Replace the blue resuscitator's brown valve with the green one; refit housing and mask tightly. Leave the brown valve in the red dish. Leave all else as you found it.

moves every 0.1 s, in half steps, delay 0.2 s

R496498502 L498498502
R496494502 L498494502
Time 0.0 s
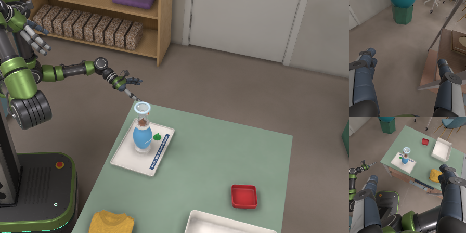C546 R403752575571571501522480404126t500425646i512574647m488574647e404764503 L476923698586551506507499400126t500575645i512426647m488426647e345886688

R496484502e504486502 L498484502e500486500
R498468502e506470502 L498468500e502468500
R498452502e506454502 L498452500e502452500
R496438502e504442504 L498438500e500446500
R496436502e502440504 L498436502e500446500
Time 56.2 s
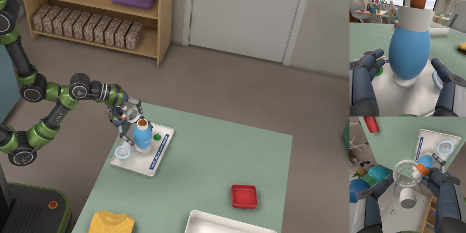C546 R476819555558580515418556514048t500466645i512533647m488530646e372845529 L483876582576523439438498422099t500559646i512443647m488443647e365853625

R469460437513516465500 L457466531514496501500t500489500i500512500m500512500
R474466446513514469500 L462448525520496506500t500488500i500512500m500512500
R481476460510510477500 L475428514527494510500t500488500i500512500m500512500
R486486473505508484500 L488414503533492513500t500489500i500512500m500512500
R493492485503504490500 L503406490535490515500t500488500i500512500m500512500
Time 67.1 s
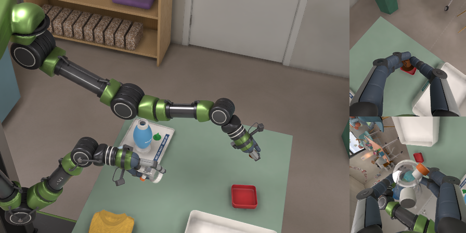C546 R500809481581559507443574536048t500466645i512533647m488530646e386851473 L590826519554581524531507405004t500512645i512498644m488484646e473796549

R498500500 L496500500
R496506500e502508500 L496506502e502504500
R496518502e502520500 L496518502e502514500
R496534500e504536500 L496532502e502528498
R498546500e502546500 L496546500e502540498
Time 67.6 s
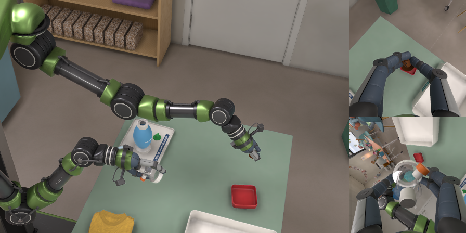C546 R500810481581559507443574536048t500466645i512533647m488530646e385852473 L590827519554581524531507405004t500512645i512498644m488484646e473797549

R498558500e498552500 L498556500e502548500
R498562500e496554500 L498562500e502550500
R498562500e496556500 L496560500e502550500
R498556502e500554500 L496556502e502550500
R498552502e502554500 L496552500e502548500
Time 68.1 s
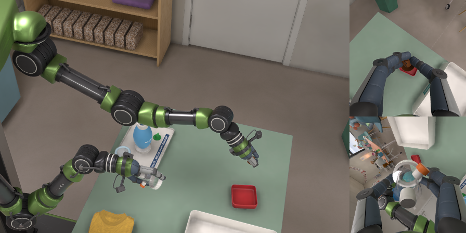C546 R500821481581559507443574536048t500466645i512533647m488530646e384863473 L590838519554581524531507405004t500512645i512498644m488484646e473808549

R498552502e502552500 L496552500e502548500
R498548500e504552500 L496550500e502546498
R498550500e502552500 L496550500e502546500
R496548500e504552500 L496548502e502546500
R496550500e504552500 L496548502e502546500
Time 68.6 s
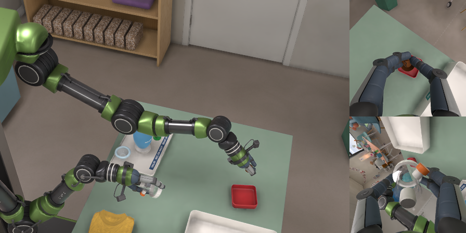C546 R500833481581559507443574536048t500466645i512533647m488530646e384874473 L590850519554581524531507405004t500512645i512498644m488484646e473819549

R498550500e504552500 L498550502e502546500
R498550500e504552500 L498550500e502546498
R498550500e504552500 L498550500e502546498
R498550500e504552500 L496550500e502546498
R498550500e504552500 L496548500e502546500
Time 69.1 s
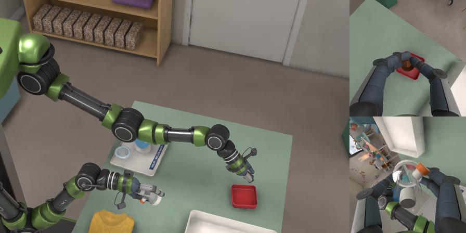C546 R500844481581559507443574536048t500466645i512533647m488530646e384886473 L590861519554581524531507405004t500512645i512498644m488484646e473831549

R498552502e502552500 L496550502e502548500
R498550502e504552500 L496548502e502546500
R498546502e506550500 L498546502e502546500
R498536500e514548501 L498536500e504542498
R498524500e512536501 L498524500e504528498
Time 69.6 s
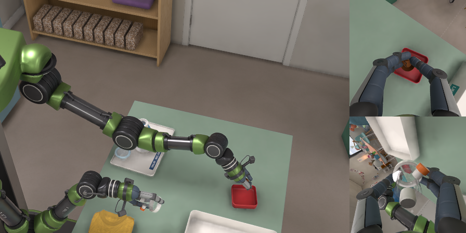C546 R500855481581559507443574536048t500466645i512533647m488530646e385897473 L590872519554581524531507405004t500512645i512498644m488484646e473842549

hold
hold
R496500500
hold
hold
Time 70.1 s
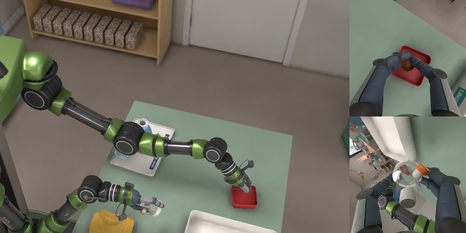C546 R500859481581558507443574536048t500466645i512533647m488530646e386901473 L590876519554581524531507405004t500512645i512498644m488484646e473846549

hold
L494504498
L492512495
L489528493
L489542493
L489552493
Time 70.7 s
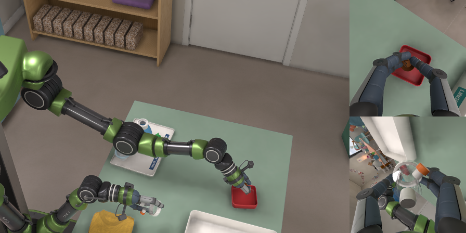C546 R500859481581559507443574536048t500466645i512533647m488530646e386901473 L590877519554581524531507405004t500512645i512498644m488484646e473847549

L490550495
L492542497
L494530500m500506498
L496516500t500498499m500502499
L498506500500502500500t500501500i500499500m500499500
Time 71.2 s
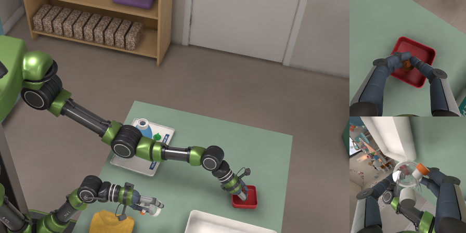C546 R500859481581559507443574536048t500466645i512533647m488530646e386901473 L588887518554581524531507405004t500512645i512498644m488484646e471851548

L498500500t500503500i500498500m500498500
L498496502500500500500t500504500i500496500m500497500
L498492502t500505500i500495500m500496500
L498488502t500506500i500487502m500495500
L498488500i500487502m500498500
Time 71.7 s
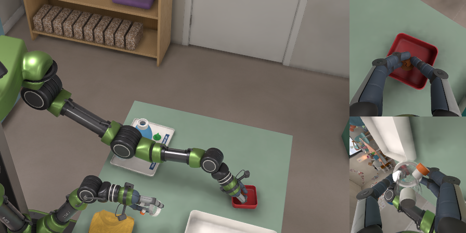C546 R500859481581559507443574536048t500466645i512533647m488530646e386901473 L588889517554581524530507405010t500515645i512496644m488481646e471851548

L498490500i500489502m500502500
hold
Li500497501
hold
hold
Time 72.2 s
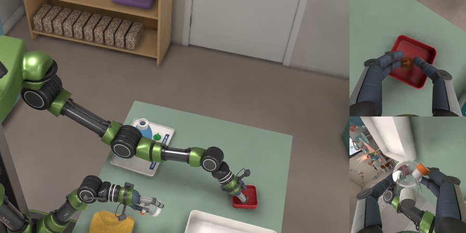C546 R500859481581559507443574536048t500466645i512533647m488530646e386901473 L588887517554581524531507405022t500520645i512481646m488481646e471850548

R498496500 L496494502i500499500
R498490500e502490500 L496488502e502486500
R498480500e502480500 L496478500e502476500
R498466502e500468500 L498466500e502460500
R496456502e500456500 L496456500e504450498
R496444502e504448500 L496444500e504442500
R498436500e510444501 L496436502e504438500
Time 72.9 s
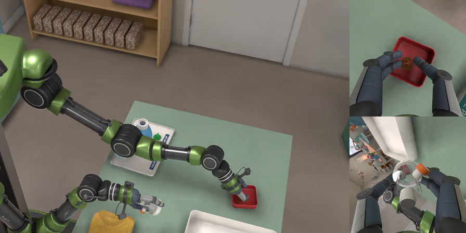C546 R500855481581559507443574536048t500466645i512533647m488530646e386897473 L588884517554581524531507405023t500520645i512481646m488481646e471846548

R498432500e512442501 L496432502e504438498
R498436500e508444501 L498436502e504436500
R498442500e504444500 L498440500e504438500
R498446500e502446500 L498444500e504438500
R498446500e502446500 L496444500e504440500
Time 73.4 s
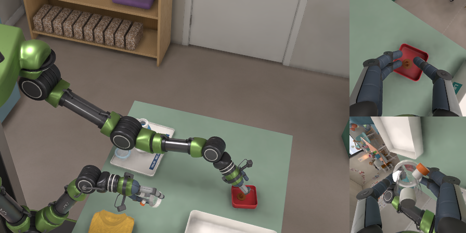C546 R500842481581559507443574536048t500466645i512533647m488530646e387885473 L588871518554581524531507405023t500520645i512481646m488481646e471834548

R498444500e504446500 L496442500e504440500
R498444500e502446500 L496444500e502440500
R498444502e502446500 L498444502e504440500
R498446502e500446500 L498446502e504440500
R498446502e502446500 L498444502e504440500
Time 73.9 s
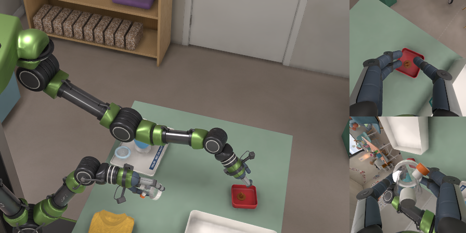C546 R500831481581559507443574536048t500466645i512533647m488530646e387873473 L588859517554581524531507405023t500520645i512481646m488481646e471823548

R498448500e500446500 L496446500e502440500
R496446500e500446500 L496446500e502440500
R496446500e500446500 L496446500e502440500
R496442500e504446500 L496442500e504440500
R498444500e504446500 L496444502e504440500
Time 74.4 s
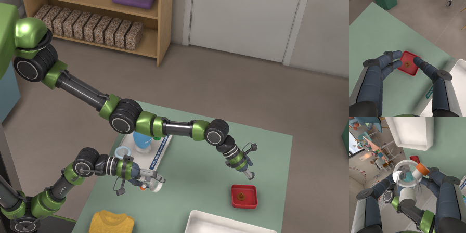C546 R500820481581559507443574536048t500466645i512533647m488530646e387862473 L588848517554581524531507405023t500520645i512481646m488481646e471812548

R498444500e504446500 L496442502e504438500
R498446500e502446500 L496446502e504438500
R498444500e502446500 L498444500e504438500
R498446500e502446500 L496446500e504438498
R498448500e500446500 L496446500e504438500
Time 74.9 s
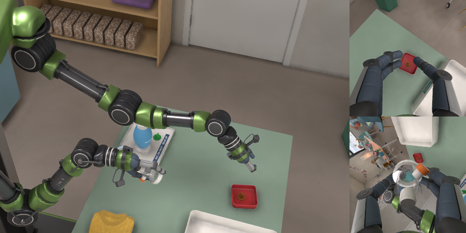C546 R500808481581559507443574536048t500466645i512533647m488530646e387851473 L588836517554581524531507405023t500520645i512481646m488481646e471800548

R498456502e492448497 L496454500e502440500
R496466502e492458497 L496464502e502450500
R496478502e496472500 L496478502e502466500
hold
hold
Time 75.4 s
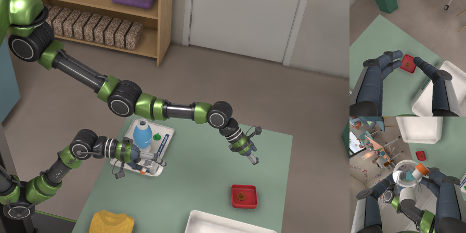C546 R500799481581559507443574536048t500466645i512533647m488530646e385841473 L588827517554581524531507405023t500520645i512481646m488481646e471790548

L498496500
hold
hold
hold
hold
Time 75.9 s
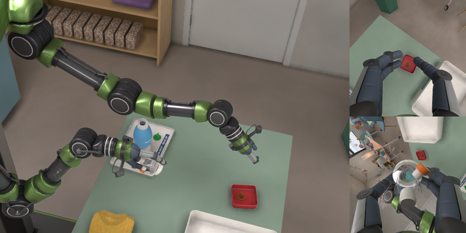C546 R500798481581559507443574536048t500466645i512533647m488530646e385840473 L588827517554581524531507405023t500520645i512481646m488481646e471790548

B496504501
R498498500 B488513502
B478524503
B469533504
B462540506
B457545507
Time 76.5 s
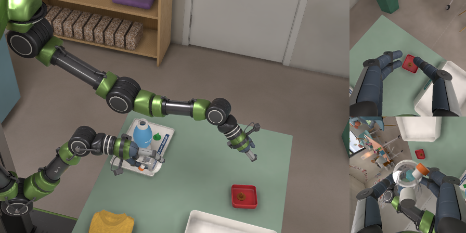C546 R497799488581559508443573537048t500466645i512533647m488530646e380840483 L585827525554581525531508405023t500520645i512481646m488481646e465791560

B455547507
B456546506
B459543506
B464538506
B471531505
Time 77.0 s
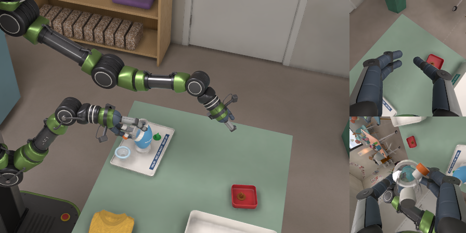C546 R481798522581558509442574535048t500466645i512533647m488530646e366840512 L568826560553581525533507406023t500520645i512481646m488481646e449790590

B480521503
B489511502
hold
hold
hold
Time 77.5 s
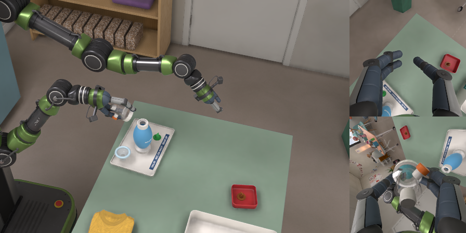C546 R473798538580558510442574534048t500466645i512533647m488530646e360840524 L560826578553581526535507406023t500520645i512481646m488481646e442789603

hold
hold
hold
hold
hold
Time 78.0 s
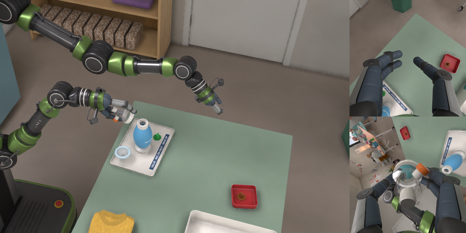C546 R474798537580559510442574534048t500466645i512533647m488530646e359840524 L560826577553581526535507406023t500520645i512481646m488481646e441790603

hold
hold
hold
hold
L490502505500504500500t500503500i500497500m500497500
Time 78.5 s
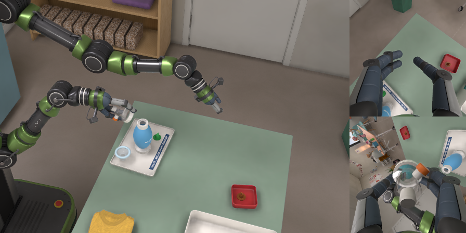C546 R474798537580559510442574534048t500466645i512533647m488530646e359840524 L560827577553581526535507406023t500520645i512481646m488481646e441790603

L483508509500508498500
L468522517500518496500i500498500
L456532524500526494500
L441542531500536494500
L433546537501542492500
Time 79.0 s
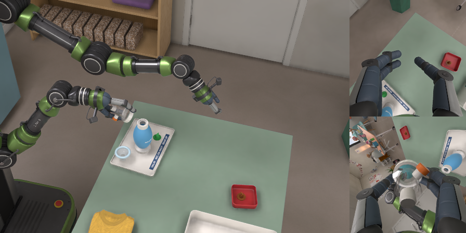C546 R474798537580559510442574534048t500466645i512533647m488530646e359840524 L557829578555580523529507405028t500523645i512478646m488478646e437799606

L429548538501544492500
L431546538501546490500
L435542535501546490500
L437542535501546490500
L439540531503546490500
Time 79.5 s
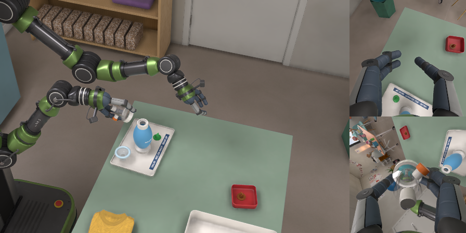C546 R474798537580559510442574534048t500466645i512533647m488530646e360840524 L544838585565576505499507400028t500523645i512478646m488478646e424817616

L441540529503546490500
L444538527503546490500
L444538525501546490500
L444538523501546490500
L444540521503546490500
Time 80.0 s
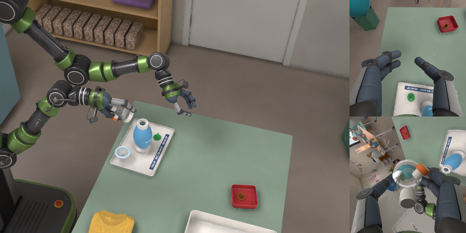C546 R474798537580559510442574534048t500466645i512533647m488530646e360840524 L532847591568571483467510406028t500523645i512478646m488478646e415826623

L446542520503546490500
L446544518503546490500
L445548516503546490500
L445552512503546490500
L445556508503546488500
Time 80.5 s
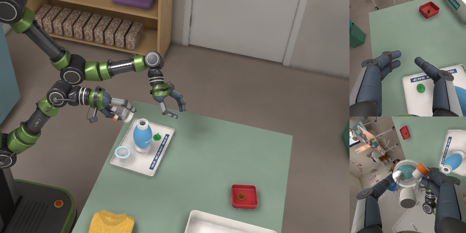C546 R474798537580559510442574534048t500466645i512533647m488530646e360840524 L520856595564567462438515423028t500523645i512478646m488478646e409829628

Ri500479494m500488497 L443562505503546488500
L442568503503546488500
L442572501505544490500
L446570498505542490500
L450566496505536492500
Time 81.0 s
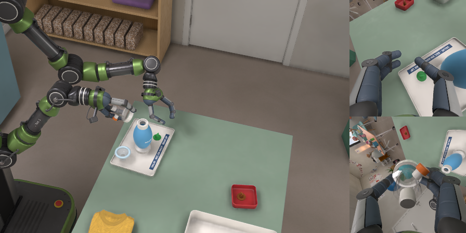C546 R474798537580559510442574534048t500466645i512533647m488530646e360840524 L509869596554562443418523448028t500523645i512478646m488478646e407831630

L462550497502528494500
L474532496502518496500
L486516499
L492506497
L496502500500502500500
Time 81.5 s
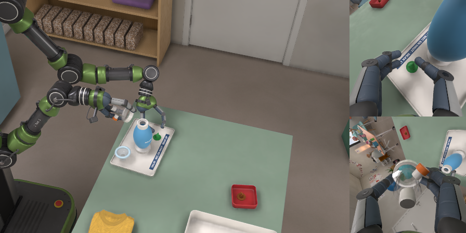C546 R474798537580559510442574534048t500466645i512533647m488529646e360840524 L500881595543561434410528467028t500523645i512478646m488478646e406831631

hold
L498498500
hold
hold
hold
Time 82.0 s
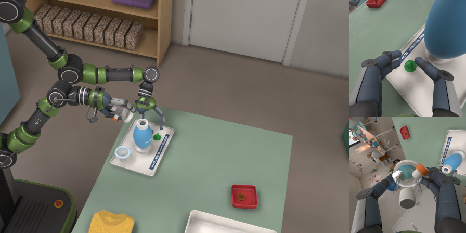C546 R474798537580559510442574534048t500466645i512533647m488529646e360840524 L500882595542562433409528469028t500523645i512478646m488478646e407831631

hold
L498498498
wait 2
L500504498
L500512498
L500522496
L498530496t500497500i500504500m500503500
L498534496t500496500m500504500
L498530498i500504500
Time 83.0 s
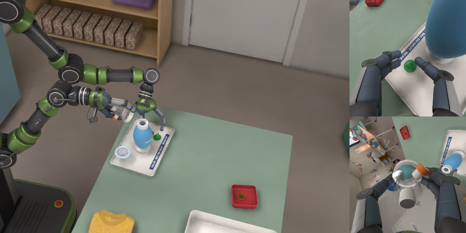C546 R474798537580559510442574534048t500466645i512533647m488529646e360840524 L500885595542561433409528469028t500523645i512479646m488478646e408830631

L498522498t500496500i500505500m500504500
L498512500t500496500m500504500
Lt500496500i500505500m500504500
Lt500496500i500505500m500504500
Lt500496500i500505500m500504500
